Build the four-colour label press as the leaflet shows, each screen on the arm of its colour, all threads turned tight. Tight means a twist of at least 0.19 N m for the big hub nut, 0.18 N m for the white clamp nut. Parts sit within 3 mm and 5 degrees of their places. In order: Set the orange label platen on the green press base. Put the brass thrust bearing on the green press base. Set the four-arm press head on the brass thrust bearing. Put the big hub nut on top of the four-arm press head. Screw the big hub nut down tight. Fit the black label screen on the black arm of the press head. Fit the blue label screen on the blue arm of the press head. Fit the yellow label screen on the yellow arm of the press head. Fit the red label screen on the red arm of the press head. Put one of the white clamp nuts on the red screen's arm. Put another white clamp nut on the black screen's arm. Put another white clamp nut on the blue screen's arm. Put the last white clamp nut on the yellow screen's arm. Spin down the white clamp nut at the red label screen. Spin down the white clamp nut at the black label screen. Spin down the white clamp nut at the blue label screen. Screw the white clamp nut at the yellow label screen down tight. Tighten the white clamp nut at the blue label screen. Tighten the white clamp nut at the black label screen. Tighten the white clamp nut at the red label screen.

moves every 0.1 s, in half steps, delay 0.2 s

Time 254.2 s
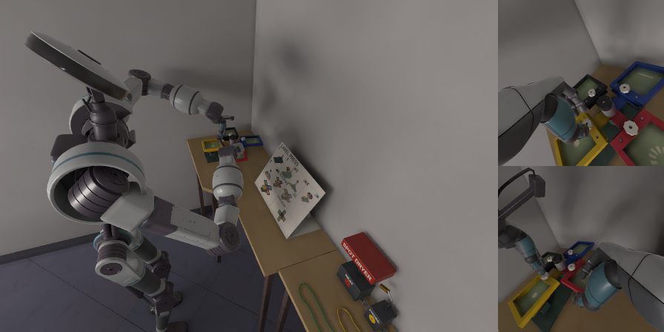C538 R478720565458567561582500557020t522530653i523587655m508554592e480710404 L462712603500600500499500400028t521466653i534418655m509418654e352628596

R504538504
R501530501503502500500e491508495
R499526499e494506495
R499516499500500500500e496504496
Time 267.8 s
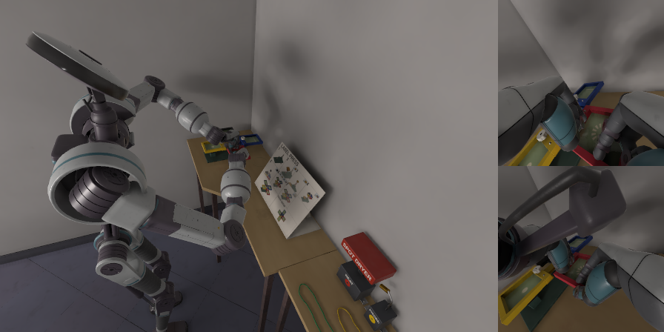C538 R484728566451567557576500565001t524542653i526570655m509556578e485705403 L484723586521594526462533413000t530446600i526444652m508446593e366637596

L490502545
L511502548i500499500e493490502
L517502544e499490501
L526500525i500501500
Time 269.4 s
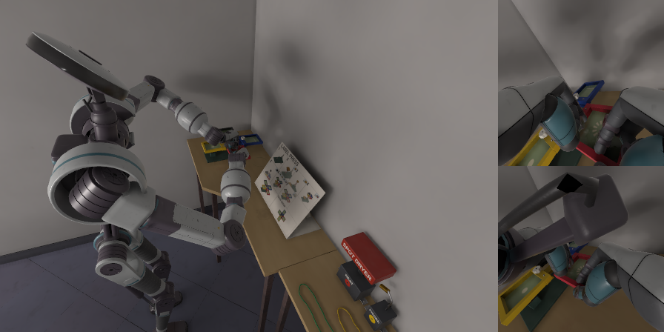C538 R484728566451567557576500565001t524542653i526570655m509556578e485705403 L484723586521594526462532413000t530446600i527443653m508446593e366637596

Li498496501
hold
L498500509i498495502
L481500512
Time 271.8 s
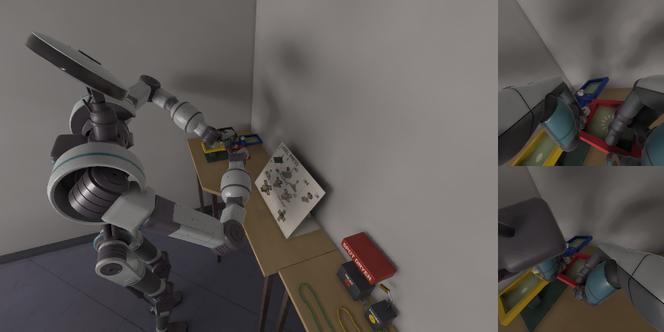C538 R483728566452567556576500565001t524541653i526570655m509556578e485705403 L478723591521594526463533413000t530446600i526440654m508446593e360636596

L517502544
L527500524
L536500502
L545498489
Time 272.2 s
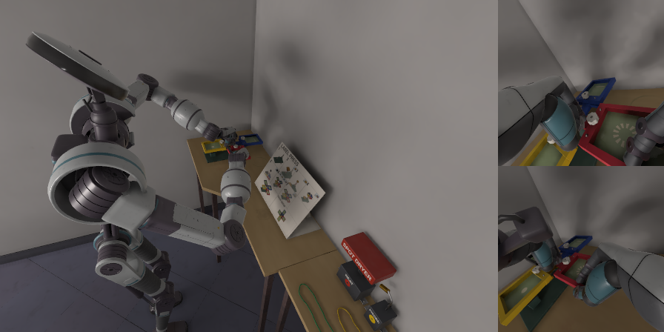C538 R484728566451567556576500565001t524541653i526570655m509556578e485705403 L481723598521594526463532413000t530446600i526440654m508446593e360635596

L546498487
L531484490
L514472491e513488501
L502472494
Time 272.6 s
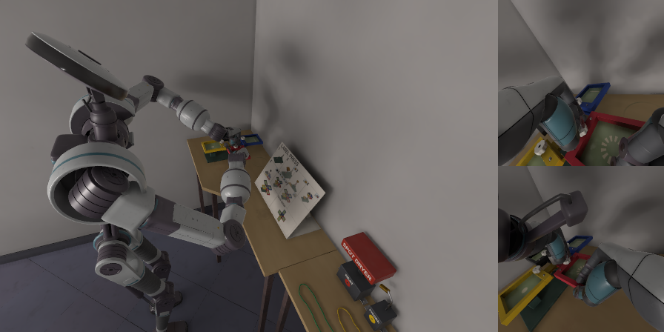C538 R484728566451567556576500565001t524542653i526570655m509556578e485705403 L490722595521594526463532413000t530446600i526440654m508446593e368637596

hold
hold
hold
hold
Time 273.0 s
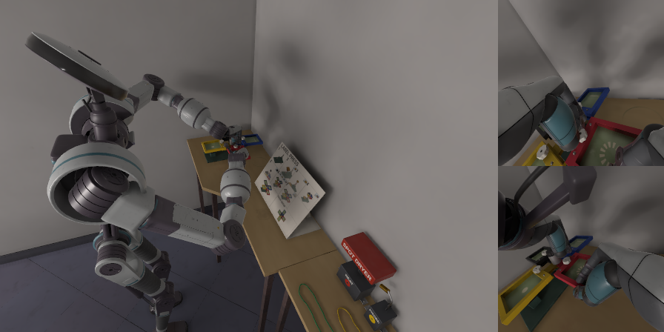C538 R483728566452567556576500565001t524542653i526570655m509556578e485705403 L490719595521594526463532413000t530446600i526440654m508446593e368635596

hold
hold
hold
hold
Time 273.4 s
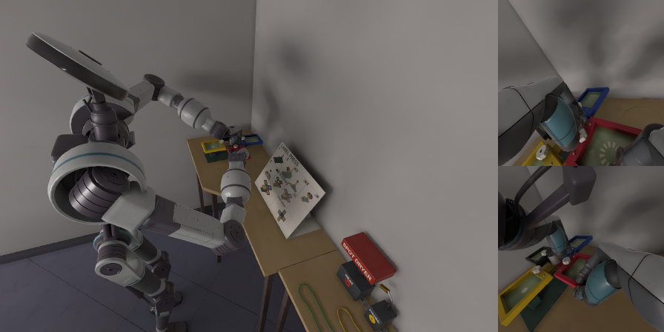C538 R483728566451567556576500565001t524542653i526570655m509556578e485705403 L490719595521594526463532413000t530446600i526440654m508446593e368635596

hold
Rt499529488i503474488
L499500501
hold
hold
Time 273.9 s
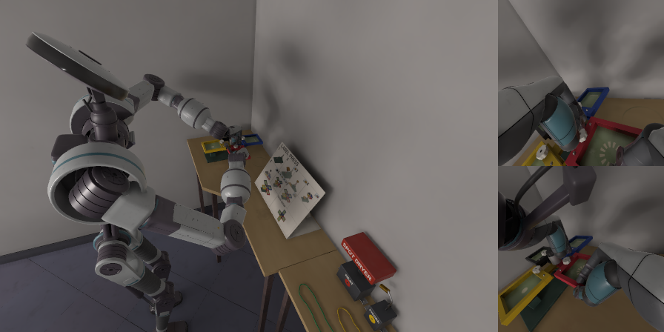C538 R483728566451567556576500565001t523542653i524570655m509556578e485705403 L490719595521594526463532413000t530446600i526440654m508446593e368635596

L510486519500504500500
L518470543500506500500
L517458574501510501500
L507460592503512503500
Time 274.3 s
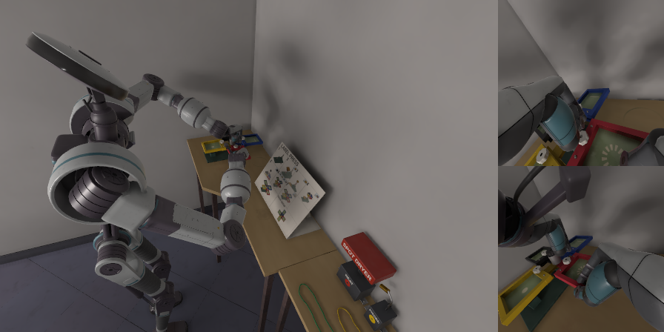C538 R483728566451567557576500565001t522542652i524570655m509556578e485705403 L492716599521594526461532414000t530446600i526440654m508446593e367634597

L488466604504514501500
L471476608504514501500e433478500
L452490608503514503500e425482497
L439500598501516501500e422484495
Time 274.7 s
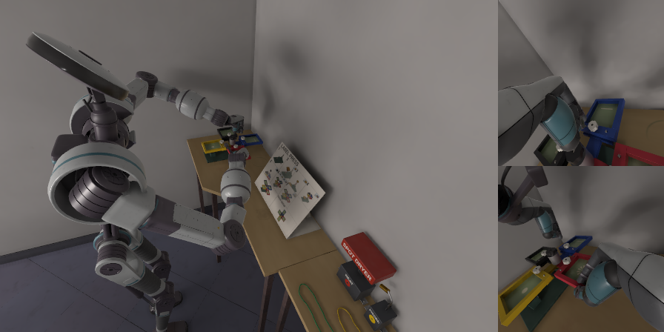C538 R483728566451567557576500565001t522542652i524570655m509556578e485705403 L489709621522594526451534419000t530446600i526440654m508446593e357630597

L422524578499516499500
L417534554496514496500
L425540521494512495500
L444538493496510496500
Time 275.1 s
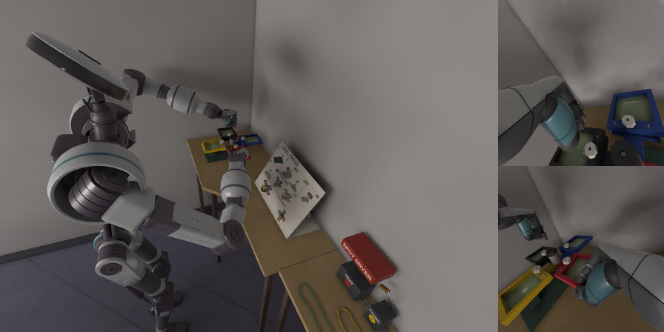C538 R483728566451567557576500565001t522542652i524570655m509556578e485705403 L474713635525594522444533424000t530446600i526440654m508446593e340628595

L472524486497506497500
L491510492
L501502499
hold
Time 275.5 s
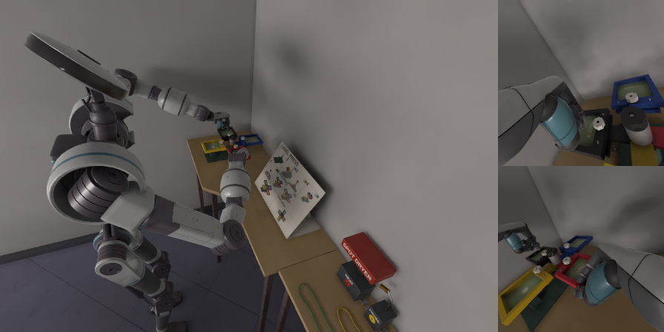C538 R483728566451567557576500565001t522542652i524571655m509556578e485705403 L468717633527594520441533426000t530446600i526440654m508446593e333628593

hold
hold
hold
hold
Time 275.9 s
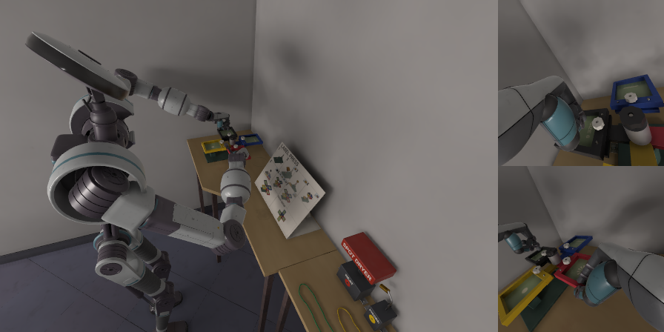C538 R483728566451567557576500565001t522542652i524571655m509556578e485705403 L468718633527594520441533426000t530446600i526440654m508446593e333628593

hold
L501508499500502500500
L503516497
L503522497
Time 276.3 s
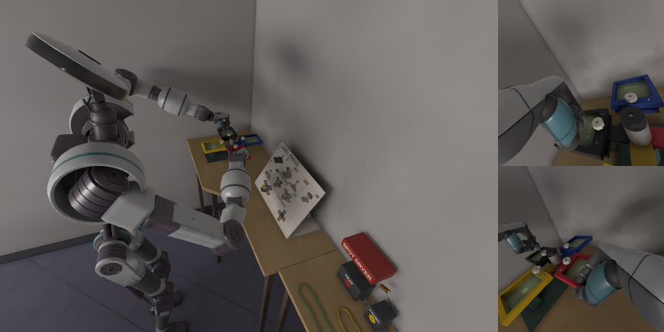C538 R483728566451567557576500565001t522542652i524571655m509556578e485705403 L469718633527594520441533426000t530446600i526440654m508446593e333628593

L504520498
L521514492
L536506481
L538500469
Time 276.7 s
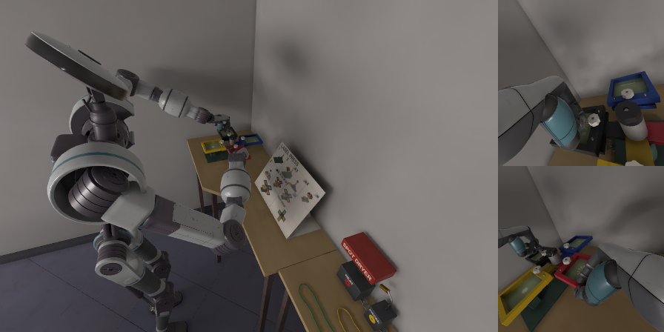C538 R483728566451567557576500565001t522542652i524571655m509556578e485705403 L470722632527594519441533426000t530446600i526440654m508446593e336629594

L525500466
L506500463
L488502462
L470500473
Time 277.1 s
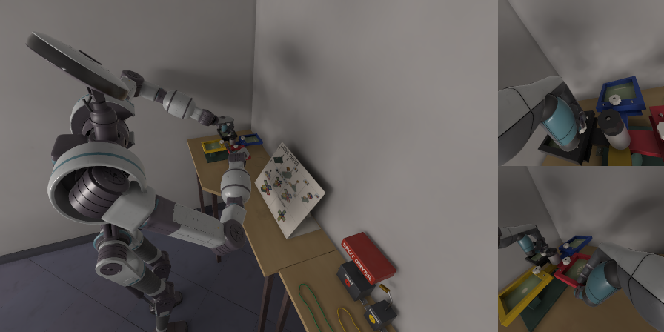C538 R484728566451567557576500565001t522542652i524570655m509556578e485705403 L476722625527594520441533426000t530446600i526439654m508446593e341630595

Rt499528489i505472487 L461502487i501504499
L455500508
L456500528i500503499
L469502547
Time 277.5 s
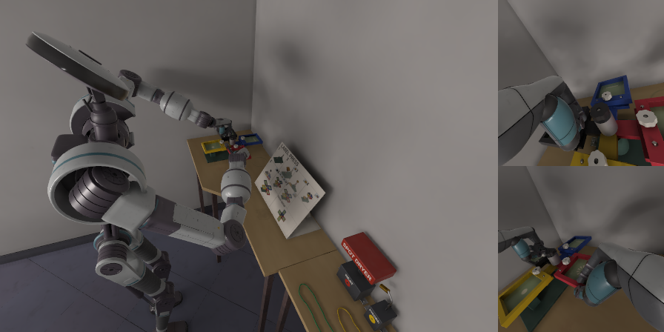C538 R484728566451566557576500565000t523543652i526571655m509556578e485705403 L472722620528594519440533427000t530446600i527443653m508446593e336629594

L490502550
L518502543i499496501
L534502528i500498501
L542500508
